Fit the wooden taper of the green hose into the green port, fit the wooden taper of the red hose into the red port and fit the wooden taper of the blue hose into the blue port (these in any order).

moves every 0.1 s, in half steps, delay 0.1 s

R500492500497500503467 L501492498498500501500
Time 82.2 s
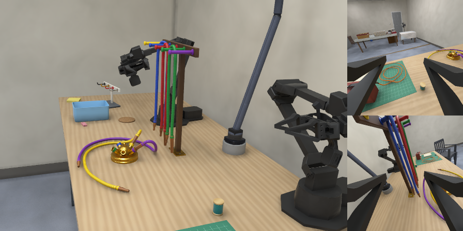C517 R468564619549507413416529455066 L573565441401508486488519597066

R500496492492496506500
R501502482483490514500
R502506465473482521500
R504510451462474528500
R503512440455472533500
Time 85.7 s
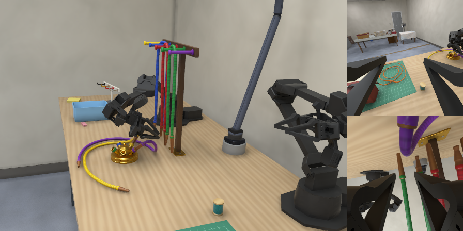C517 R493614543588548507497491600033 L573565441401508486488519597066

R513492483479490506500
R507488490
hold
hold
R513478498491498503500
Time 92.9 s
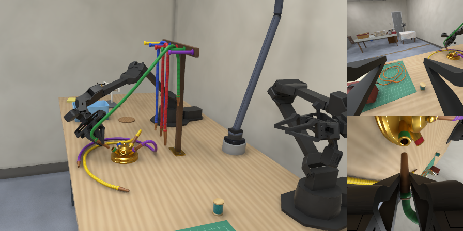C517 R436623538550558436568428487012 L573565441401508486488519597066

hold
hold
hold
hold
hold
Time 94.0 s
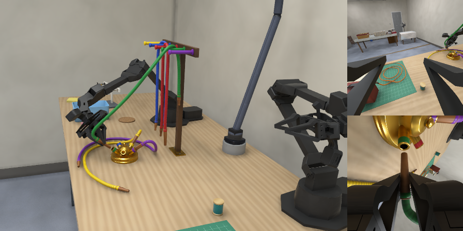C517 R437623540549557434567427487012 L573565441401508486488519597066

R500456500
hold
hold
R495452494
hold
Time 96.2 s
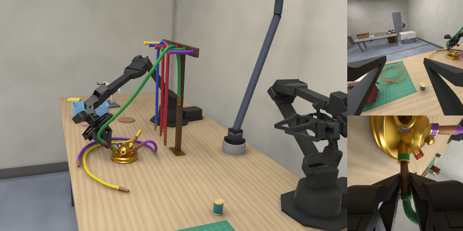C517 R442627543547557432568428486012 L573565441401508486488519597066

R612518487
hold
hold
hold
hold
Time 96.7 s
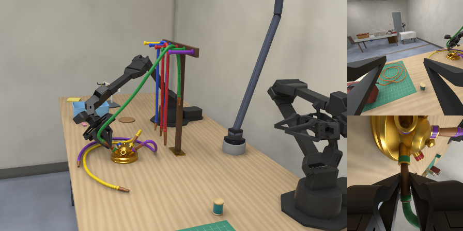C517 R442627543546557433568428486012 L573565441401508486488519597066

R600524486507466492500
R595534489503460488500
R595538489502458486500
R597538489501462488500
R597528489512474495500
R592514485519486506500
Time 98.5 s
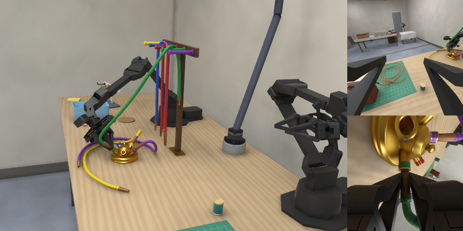C517 R444629543551558437567427486012 L573565441401508486488519597066

R516476496494496505500
R494458498490504505500
R473448500489508507500
R457438504487510509500
R453436505487510509500
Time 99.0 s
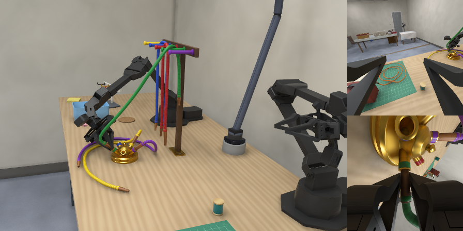C517 R444629544550558435567427486012 L573565441401508486488519597066

R455438503
R470446502489506507500
R484454499492502506500
R488456499
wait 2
R488456499492502506523 L488496505498508499469
R487454500 L475500513497516497500
R481446515 L460504524496526493500
R476434532 L449506533497534491500
R466418552 L442508539495538490500
R452406569 L436508546493542489500
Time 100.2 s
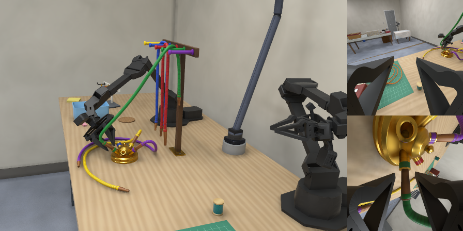C517 R443629545549558435567427486035 L569566444401510495497519598039

R442394583 L431508550491542487500
R435388593 L426508551491544487500
R430384596494498505500 L421508556489544486500
R428384594 L416508559489544486500
R434390583 L412508566487546486500
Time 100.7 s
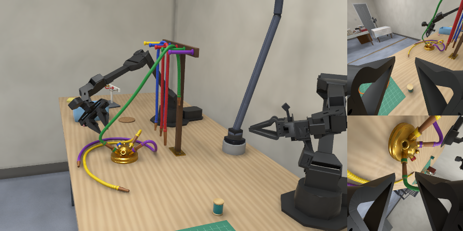C517 R433616561550557435567427487035 L555571455405520526530520593035

R444396571 L409510573487546486500
R456408558493502508500 L409512582486546485500
R468420545 L411512588486546485500
R479434529 L415514591487548486500
L416518594487548486500
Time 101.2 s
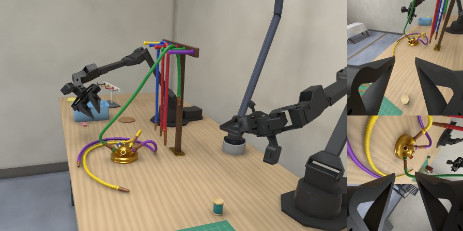C517 R423605575551557435566426486035 L538576470421534552560520578035

L415524596490546485500
L414526600490546485500
L417526603490546485500
L418524607489548486500
L419524612491548487500
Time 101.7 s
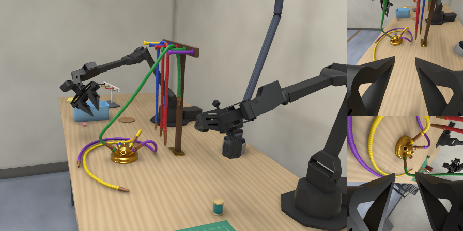C517 R422603577551556435566426487035 L522583489447547571583515553035

L417524617493548488500
L417526617493548488500
L420528616493548488500
L424528617493548489500
L427528618494548492500
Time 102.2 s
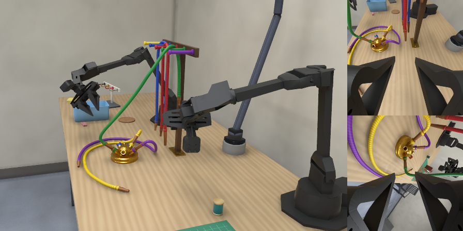C517 R422603577551557435566426487035 L506591511478555580597506523035

L437532621495546494500
L447538624495544496500
L460544620494542498500
L474546615494540498500
L486542602496534501500
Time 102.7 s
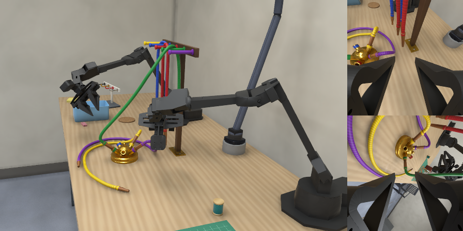C517 R422603577550557435566426487035 L494602533507559580600498493035

L493538588497526503500
L496526570499518504500
L497514551501512504500
L499500533
hold
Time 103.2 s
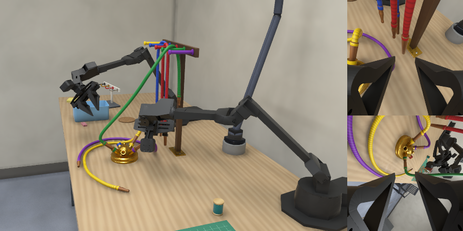C517 R422603577550557435566426487035 L493613549522562576597495476035

L497480510
hold
L497476510
L502480530
L508484550507502506500
L517494570508504507500
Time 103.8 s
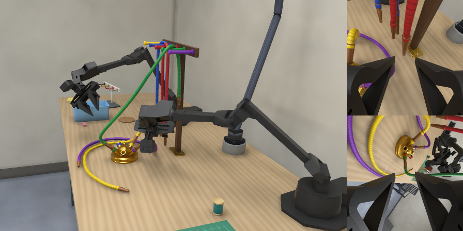C517 R422603577550557435566426487035 L493615551523562575597495475035

L522502580508506507500
L520506573
L516510559
L508498538
L500488521
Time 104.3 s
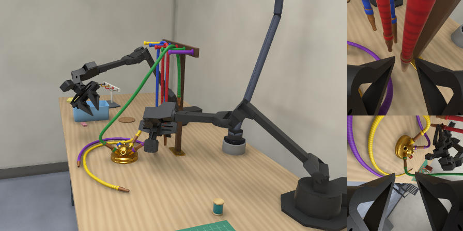C517 R422603577550557435566426487035 L497619564524560576596497472035

hold
hold
L496478505505500506465
hold
hold
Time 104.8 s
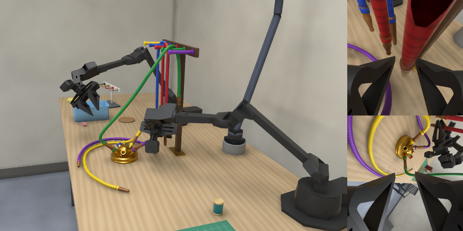C517 R422603577550557435566426487035 L497620566524560576596497472032

hold
hold
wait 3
L499476504503500503500
L490472499506494500500
L479464492512484495500
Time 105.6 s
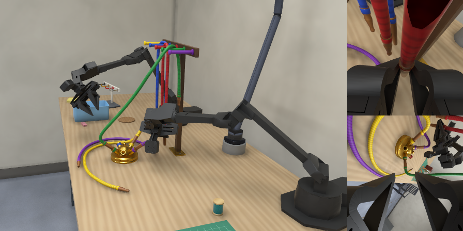C517 R422603577550557435566426487035 L497620566524560576596498472009

L468456482515472490500
L455448468519462487500
L447432461522456488500
L442422462524454490500
L442422462524452490500
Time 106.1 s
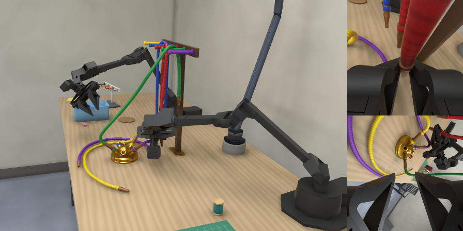C517 R422603577550557435566426487035 L493620563516553583599489488009

L441422460522452488500
L437422452522450488500
L438426448522450488500
L444430450522452488500
L449432454522452488500
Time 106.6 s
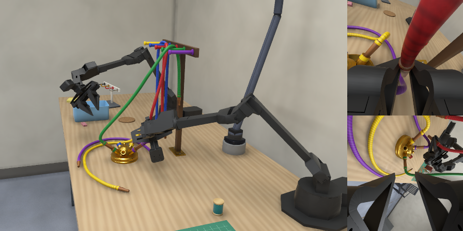C517 R422603577550557435566426487035 L482615555492540591595475519009

L452436457522452488500
L455438455520452489500
L456442451520452489500
L455444447520452489500
L454450445520450487500
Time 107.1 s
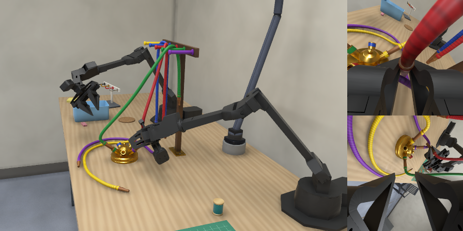C517 R422603577550557435566426487035 L474613548469533589581460543009

L450458437519448487500
L448464435519448487500
L440472428517446486500
L433478417517444486500
L428484406515442484500
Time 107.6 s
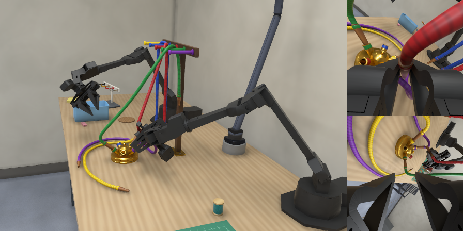C517 R422603577550557435566426487035 L470612544451528583563446556009

L437488410518446482500
L449490433520450481500
L460492451520454483500
L464498458520458483500
L472504469518462482500
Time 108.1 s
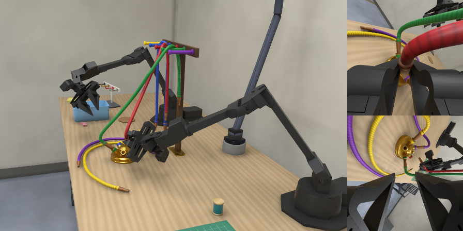C517 R422603577550557435566426487035 L458616529428530562530432567009

L477512481517468484500
L483520493512476487500
L489522503509484490500
L492510506506490495500
L492496506
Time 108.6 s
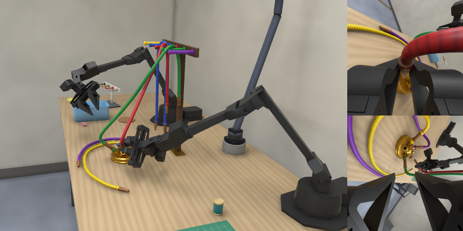C517 R422603577550557435566426487035 L454621525421533551510425565009

hold
hold
hold
hold
hold
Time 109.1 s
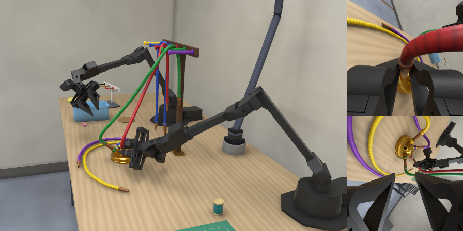C517 R422603577550557435566426487035 L454624526421535550507424565009

hold
hold
hold
hold
hold
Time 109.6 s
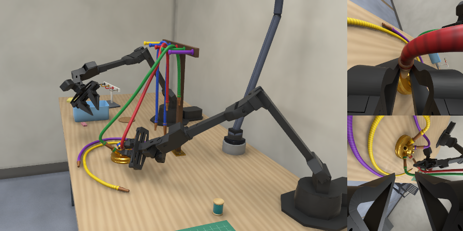C517 R422603577550557435566426487035 L454624526421535550507424565009

L486468506503492509500
L482466511505486510500
L480466517507482511500
L482470520510484507500
L486472519
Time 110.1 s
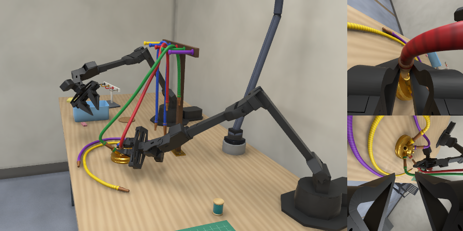C517 R421603577550557435566426487035 L453623526417533545505424565009

L488474511
L489474507505496506500
hold
hold
hold
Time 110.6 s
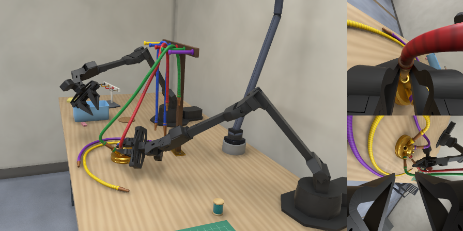C517 R421602577550557435566426487035 L452624528415532542502423563009

hold
hold
hold
L494470513503502509500
L496472520
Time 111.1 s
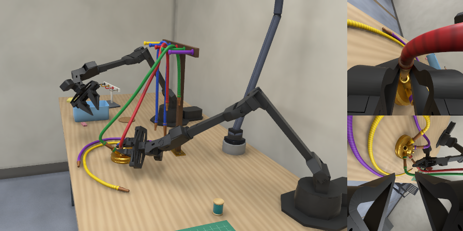C517 R421602577550557435566426487035 L452624528415532542502422563009

L498476522
L498480522
L497480518
hold
hold
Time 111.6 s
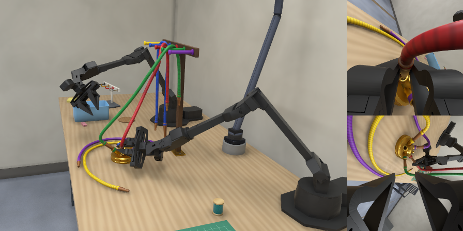C517 R421602577550557435566426487035 L453625530415530542503422563009

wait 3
L496478507503502503500
L494480505502500501500
L494482505
hold
L494476507
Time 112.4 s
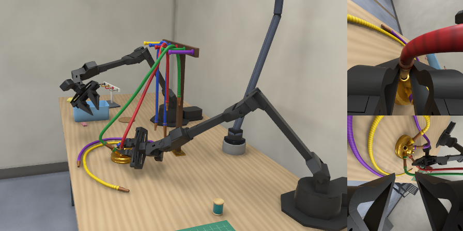C517 R421602577550557435566426487035 L453626529415531542502422563009

hold
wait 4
L495480515503502505500
L498486529
L505498554501506502500
L517506578499510502500
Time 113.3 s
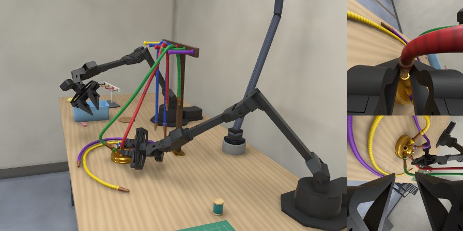C517 R421602577550557435566426487035 L453627531415532542502422563009

L535518606498518499500
L553526630497524497500
L554520627
L556520627
L559520626497522497500
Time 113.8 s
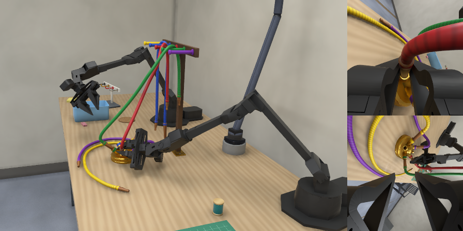C517 R421602577550557435566426487035 L452628533415532542502422563008

L559520626
hold
hold
hold
hold
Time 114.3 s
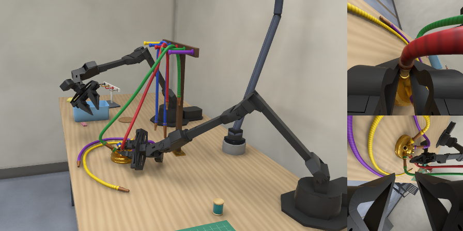C517 R421602577550557435566426487035 L453629534416533542501422563008

L555500625499520496500
L554486627500516494500
L554484629501514490500
L554488627500514492500
L555506623500522500500
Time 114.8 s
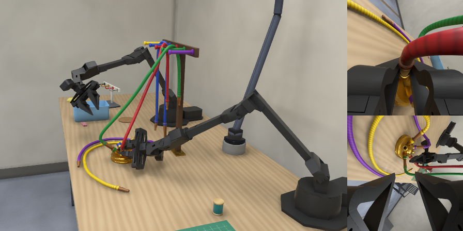C517 R421602577550557435566426487035 L453630534416537540495422563008

L559524618498530508500
L559528618498536514500
L561524618496536513500
L559506624498528508500
L558490630500522500500
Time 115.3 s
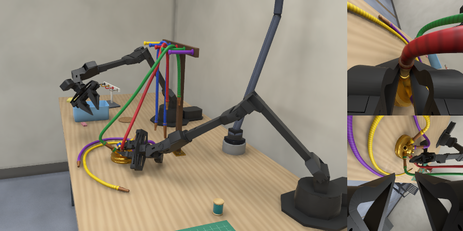C517 R421602577550557435566426487035 L452630534416532543502422562008

L558486630
L557484632501520498500
L557484632
hold
L554482627
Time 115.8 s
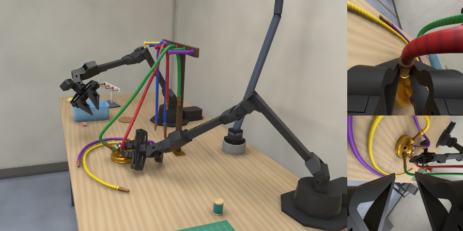C517 R421602577550557435566426487035 L452630534415533542501422562008

L542476604501518504500
L528470575502512507500
L514462546504506507500
L502454515505502510500
L489442488507496512500
L479432467507494512500
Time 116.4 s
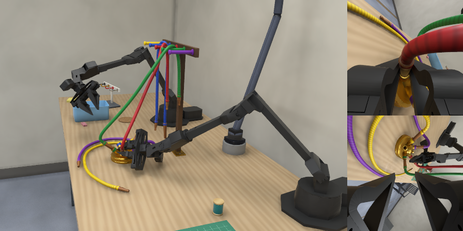C517 R421602577550557435566426487035 L453630534415533541500422562008

L476430462507492512500
L479432467
L489442488505498510500
L501450511506502508500
L504452516504502507500
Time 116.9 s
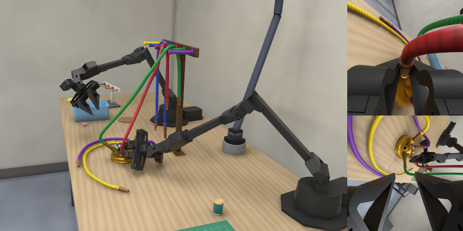C517 R421602577550557435566426487035 L453630534415532541501422562008

hold
hold
R512468495503500505495 L504452516504502507526
R527472493512500503500 L506452514
R551474490523500499500 L518446510
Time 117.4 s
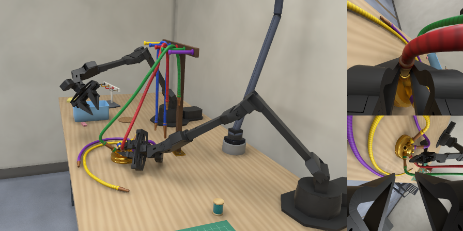C517 R421602577550557435566426487035 L453630534415532541501421562009

R571474486532498497500 L534440499503502509500
R584474483539498495500 L551426488
R587474486541498495500 L566412480
R587476488543498496500 L582392468
R586478490543498496500 L594376459
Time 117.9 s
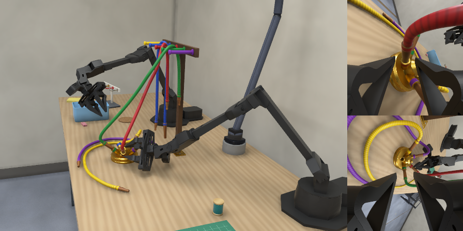C517 R433604575553568450561428467030 L461629533415533542500422562034

R584482491543500496500 L598368450
R581480493543500496500 L596372445503500509500
R579478492542500498500 L587384446
R579474492542500498500 L578394454
R579476492540500497500 L563410464
